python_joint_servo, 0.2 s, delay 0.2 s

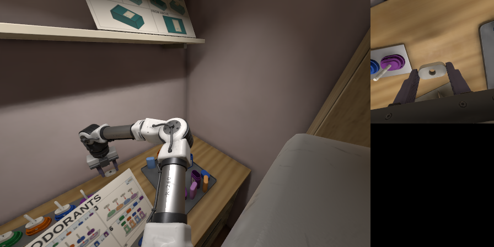R joints 52 109 -101 93 -72 78 43, 784 -60 141, 1 0 -100, -10 -99 0, 49. Torso joints 685. Base. Head -42 31. Camera 237 -61 651, 64 -58 -51, -67 -74 0
arm.servo_j([0.902, 1.899, -1.768, 1.619, -1.252, 1.366, 0.754])
arm.gripper.move(0.049)
torso.move(0.685)
base.move(0.000, 0.000, 0.000)
head.move(-0.740, 0.534)

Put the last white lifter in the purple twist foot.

arm.servo_j([0.685, 1.900, -1.785, 1.593, -1.247, 1.352, 0.977])
arm.gripper.move(0.045)
